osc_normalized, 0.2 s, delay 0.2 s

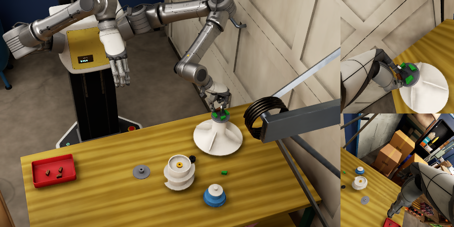R 614 12 528, 0 0 -100, 100 0 0, 104, tips 9 -10 133, 25 112 135, 7 113 135, -11 113 131. L 559 432 172, 0 0 -100, -4 -100 0, 11, tips 15 -29 134, 17 -66 136, 7 -47 80, -11 -44 71. Base. Camera 1824 -238 1544, -67 24 -70, 33 95 1

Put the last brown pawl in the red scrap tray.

[0.000, 0.000, 0.000, 0.000, 0.000, 0.000, -1.00, 0.000, 0.000, 0.000, 0.000, 0.000, 0.000, 0.000, 0.000, 0.000, 0.000, 0.000, 0.000, 0.000, 0.000, 0.000, 0.000, 0.000, 0.000, 0.90, 0.000, 0.000, 0.000, 0.009, 0.042, -0.010, 0.000, 0.000, 0.000, 0.000, 0.000, 0.000, 0.000, 0.000, 0.000]
